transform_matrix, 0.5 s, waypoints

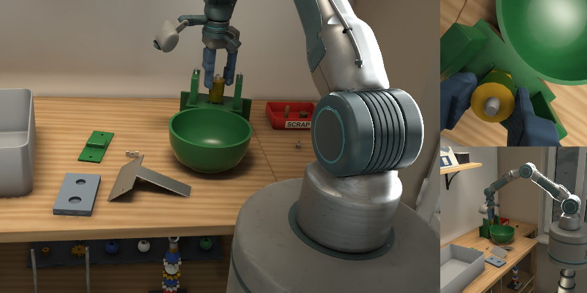R 623 308 160, 0 1 -100, -55 83 1, 40. Base. Camera -701 149 741, 86 8 -50, 14 -99 9
matrix: -0.833 -0.554 0.000 0.623 -0.554 0.833 0.008 0.308 -0.005 0.006 -1.000 0.160; gripper: 0.040
base: 0.000 0.000 0.000

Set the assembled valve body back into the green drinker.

matrix: -0.833 -0.554 0.002 0.624 -0.554 0.832 0.007 0.309 -0.006 0.005 -1.000 0.151; gripper: 0.031
